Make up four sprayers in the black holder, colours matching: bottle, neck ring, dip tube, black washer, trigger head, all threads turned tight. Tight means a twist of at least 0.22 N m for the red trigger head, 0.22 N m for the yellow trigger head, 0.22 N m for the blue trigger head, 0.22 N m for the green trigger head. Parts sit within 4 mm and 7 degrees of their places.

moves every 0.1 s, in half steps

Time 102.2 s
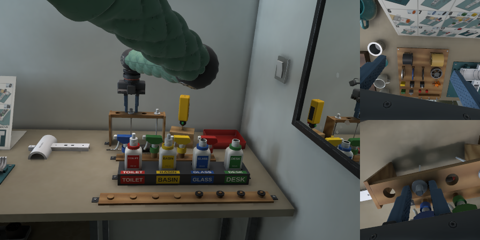C521 R456609554500600500599500510031e512535441 L260572515500600500600500491110e210521397

hold
hold
hold
R503494498
R503480498
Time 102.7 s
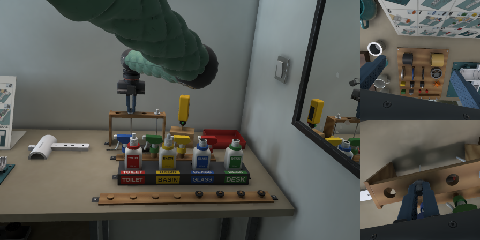C521 R456609554500600500599500510011e512535441 L260572515500600500600500491110e210521397

R502460496
R502432496
R502408499e501462519
R500394497e503456520
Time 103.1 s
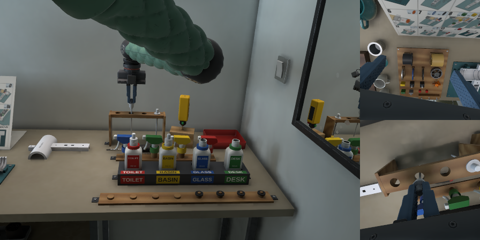C521 R456596554500600500599500510011e516530441 L260572515500600500600500491110e210521397

R500390497e500458520
R503402498e495462521
R504414495
R519436481
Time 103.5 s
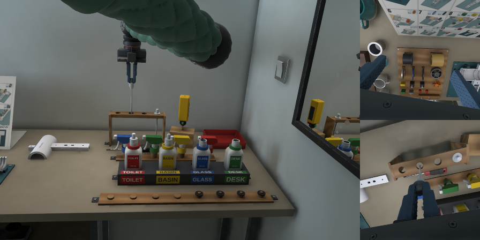C521 R456574554500600500599500510011e520521443 L260572515500600500600500491110e210521397

R538458464
R561474445
R576478432
R583482424
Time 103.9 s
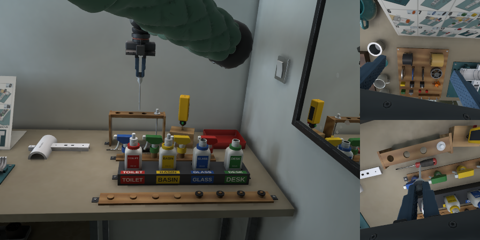C521 R465568546500600500599500510011e533519433 L260572515500600500600500491110e210521397

R583484424e563494441
R582488425e562488439
R580490426
R581494428
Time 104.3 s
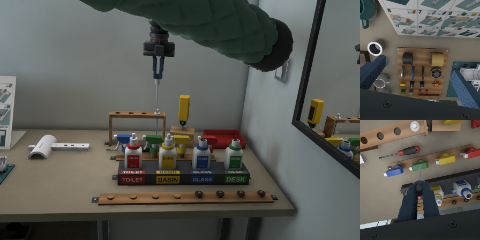C521 R486565528500600500599500510011e550516417 L260572515500600500600500491110e210521397

R581496428
R583494427
R582496425
R583500424
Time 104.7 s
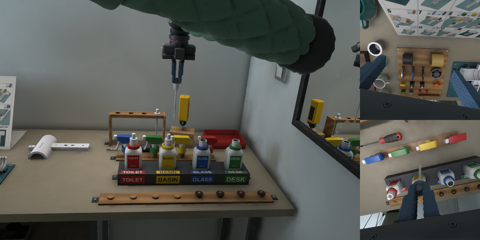C521 R503564512500600500599500510011e563513399 L260572515500600500600500491110e210521397

R583500424e542474429
R581502428
R580506429
R563514441
